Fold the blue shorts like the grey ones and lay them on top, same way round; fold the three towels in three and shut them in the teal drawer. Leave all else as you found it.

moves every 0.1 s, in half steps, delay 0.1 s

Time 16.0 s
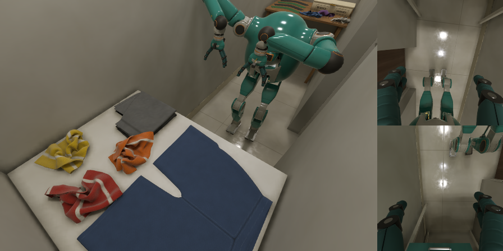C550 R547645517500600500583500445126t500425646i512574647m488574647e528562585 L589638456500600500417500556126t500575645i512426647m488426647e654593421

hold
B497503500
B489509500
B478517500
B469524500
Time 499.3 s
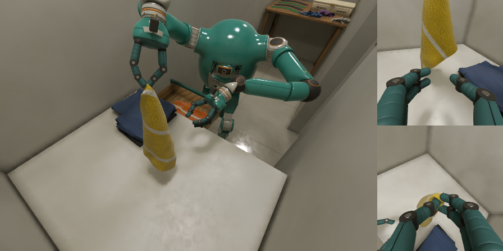C550 R470564343487576436405471485000t500492647i512508648m488502646e465559442 L504624365421536450446500584037t500527645i512474647m488474647e625609392

hold
hold
hold
hold
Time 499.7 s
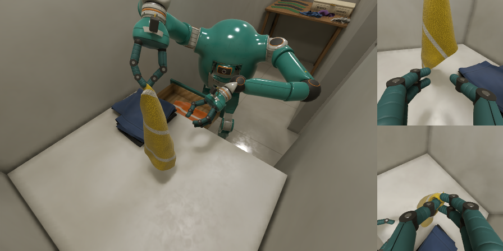C550 R470564343487576436405471485000t500492647i512508648m488502646e465559442 L504624365421536450446500584037t500527645i512474647m488474647e625609392

hold
hold
hold
hold
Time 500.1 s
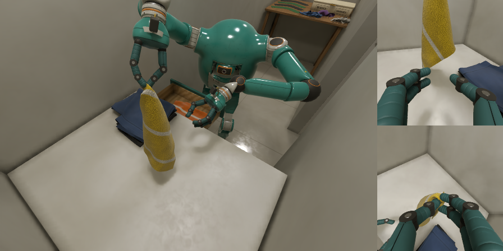C550 R470564343487576436405471485000t500492647i512508648m488502646e465559442 L504624365421536450446500584037t500527645i512474647m488474647e625609392

hold
hold
hold
hold
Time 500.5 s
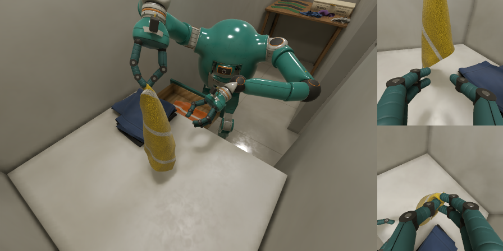C550 R470564343487576436405471485000t500492647i512508648m488502646e465559442 L504624365421536450446500584037t500527645i512474647m488474647e625609392

hold
hold
hold
hold
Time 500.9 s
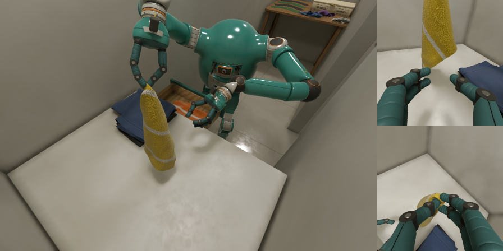C550 R470564343487576436405471485000t500492647i512508648m488502646e465559442 L504624365421536450446500584037t500527645i512474647m488474647e625609392

hold
hold
hold
hold
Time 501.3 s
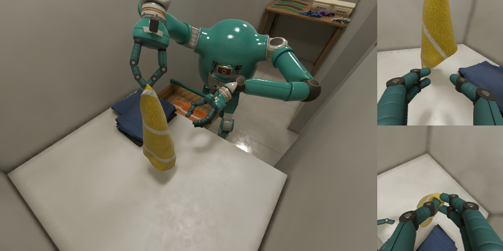C550 R470564343487576436405471485000t500492647i512508648m488502646e465559442 L504624365421536450446500584037t500527645i512474647m488474647e625609392

hold
hold
hold
hold
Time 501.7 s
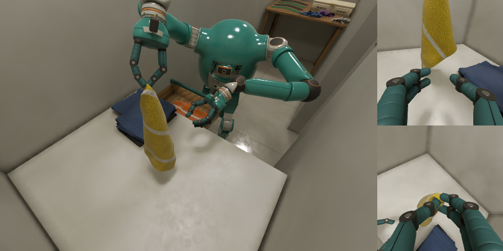C550 R470564343487576436405471485000t500492647i512508648m488502646e465559442 L504624365421536450446500584037t500527645i512474647m488474647e625609392

hold
R500500500498504496500
R501500498498508492500
R501500498498510492500
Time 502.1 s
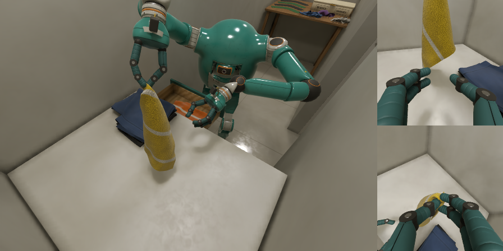C550 R470564343487575436404473487000t500492647i512508648m488502646e465560442 L504624365421536450446500584037t500527645i512474647m488474647e625609392

R503498499497510491500
R500498500497512491500
R500500500497512491500
R503500499497512491500
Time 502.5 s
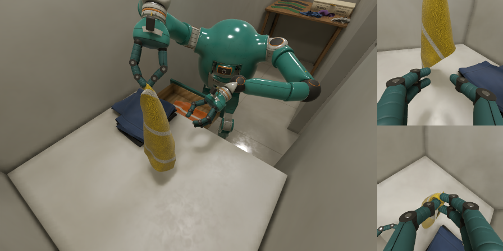C550 R470564343487575436402480496000t500492647i512507648m488502646e465560442 L504624365421536450446500584037t500527645i512474647m488474647e625609392

R501500498498512489500
R501500498496512488500
R501500498496514488500
R500500500496514488500
